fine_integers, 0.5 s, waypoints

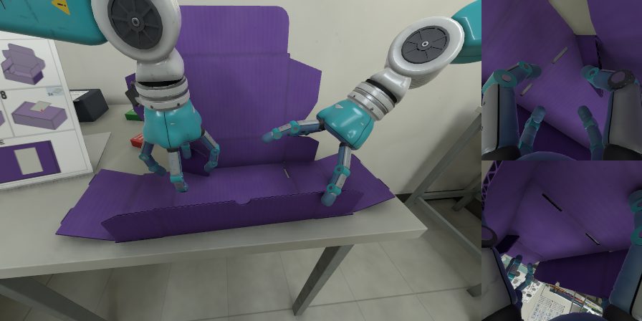R 408 -144 58, -3 60 -80, -100 1 4, 126, tips 0 -92 110, 87 0 113, 0 89 112, -89 0 113. L 420 64 60, 10 1 -100, 99 3 10, 65, tips 0 38 123, 40 0 123, 0 -40 123, -39 0 123. Base. Head -6 38. Camera 161 -9 272, 78 -8 -62, -10 -99 0
40799,-14386,5790,-18468,18859,6546,12610,0,-9166,11028,8709,0,11331,0,8897,11219,-8855,0,11260,42025,6399,5980,21366,22120,1173,6470,0,3848,12320,3982,0,12309,0,-3962,12280,-3947,0,12302,0,0,0,-1031,6628

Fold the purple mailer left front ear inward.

40763,-14374,5173,-18399,18689,6758,12610,0,-8996,11170,8916,0,11247,0,8847,11237,-8863,0,11250,37422,11501,10507,20732,21327,2457,6618,0,3977,12266,4015,0,12313,0,-3995,12284,-3951,0,12284,3,0,1,-1022,6628
